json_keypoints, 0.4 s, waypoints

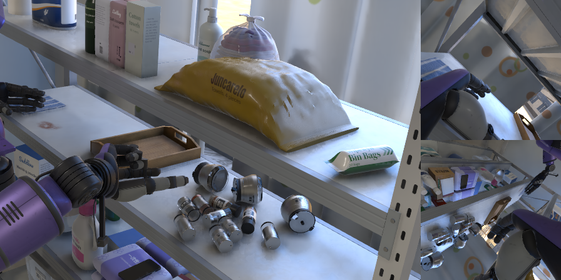R 396 -623 250, 98 -17 -11, 12 92 -37, 112, tips 26 13 218, 41 151 220, 11 151 219, -17 70 116, -38 69 104. L 518 453 91, 44 -90 -9, -90 -43 -5, 168, tips 26 19 216, 37 -182 218, 7 -183 219, -22 -184 213, -49 -181 180. Camera -458 -1663 948, 64 66 -39, 74 -66 9
{"right": {"points": [278.8, -602.2, 263.3, 388.4, -683.7, 274.5, 404.1, -562.0, 225.1], "thumb": [26.1, 12.7, 217.9], "index": [41.4, 151.0, 219.5], "middle": [10.7, 151.3, 219.3], "ring": [-17.2, 70.2, 115.6], "little": [-37.6, 68.7, 103.9]}, "left": {"points": [465.8, 560.4, 101.7, 433.5, 412.3, 85.6, 602.7, 493.6, 95.9], "thumb": [26.3, 18.5, 216.2], "index": [36.8, -182.4, 218.3], "middle": [7.0, -183.0, 219.2], "ring": [-21.9, -184.0, 212.8], "little": [-49.1, -180.8, 180.0]}}

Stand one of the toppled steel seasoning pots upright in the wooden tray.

{"right": {"points": [333.3, -648.5, 246.2, 419.5, -754.6, 236.8, 468.5, -631.9, 231.7], "thumb": [26.1, 12.4, 217.9], "index": [41.4, 151.4, 219.5], "middle": [10.7, 151.5, 219.3], "ring": [-17.2, 70.3, 115.8], "little": [-37.0, 68.8, 103.1]}, "left": {"points": [465.6, 560.6, 101.5, 433.3, 412.5, 85.5, 602.5, 493.8, 96.0]}}
